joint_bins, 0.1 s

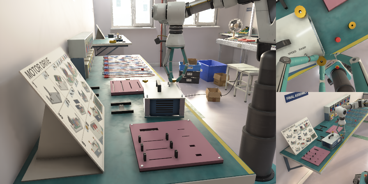R joints 69 42 -77 107 -106 93 41, 447 -109 97, 0 0 -100, -93 -37 0, 18, tips 0 -16 198, 14 6 199, -14 9 199. Torso joints 420. Base. Camera 876 765 361, -27 -91 -32, -96 29 -1

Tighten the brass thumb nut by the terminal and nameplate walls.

128 128 128 128 128 128 123 6 128 125 129 135 127 130 125 134 131 128 128 128 128
